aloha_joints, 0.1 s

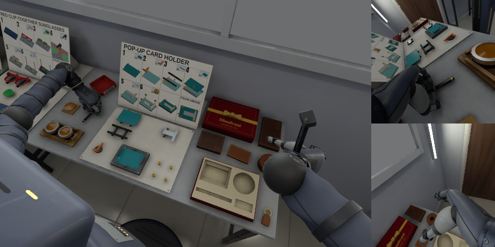R joints -16 119 27 136 -119 75 -18, 499 -325 324, 68 26 -68, 26 -96 -11, 96, tips 15 -12 123, 21 106 124, 4 106 125, -13 107 122, -28 104 102. L joints 49 53 -42 44 99 -99 -103, 484 481 0, -14 0 -99, -1 100 0, 12, tips 17 -28 107, 17 -67 108, 6 -43 74, -10 -40 66, -22 -39 60. Torso joints 689. Base. Camera 134 -165 785, 53 22 -82, 44 -90 4
[0.854, 0.926, -0.741, 0.775, 1.722, -1.733, -1.805, 0.13, 0.017, -0.028, 0.107, 0.017, -0.067, 0.108, 0.006, -0.043, 0.074, -0.010, -0.040, 0.066, -0.022, -0.039, 0.060, -0.284, 2.071, 0.467, 2.371, -2.078, 1.304, -0.312, 1.00, 0.015, -0.012, 0.123, 0.021, 0.106, 0.124, 0.004, 0.106, 0.125, -0.013, 0.107, 0.122, -0.028, 0.104, 0.102, 0.689, 0.000, 0.000, 0.000]

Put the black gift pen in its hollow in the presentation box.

[0.852, 0.916, -0.742, 0.756, 1.715, -1.725, -1.820, 0.13, 0.017, -0.027, 0.107, 0.017, -0.067, 0.108, 0.006, -0.043, 0.074, -0.010, -0.040, 0.066, -0.021, -0.039, 0.060, -0.285, 2.072, 0.468, 2.371, -2.078, 1.304, -0.312, 1.00, 0.015, -0.012, 0.123, 0.021, 0.106, 0.124, 0.004, 0.106, 0.125, -0.013, 0.107, 0.122, -0.028, 0.104, 0.102, 0.689, 0.000, 0.000, 0.000]
